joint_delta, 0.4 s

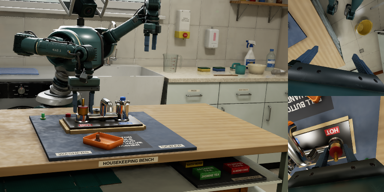R joints 19 98 -22 85 98 -89 -136, 348 -600 83, -1 0 -100, -79 -61 0, 47. L joints 126 10 -95 80 -56 97 -110, 417 -9 277, 0 0 -100, 0 100 0, 110. Torso joints 342. Base. Camera 1015 -1974 458, -29 93 -20, 95 31 6

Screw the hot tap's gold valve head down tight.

R500500500500500500503457 B500500500
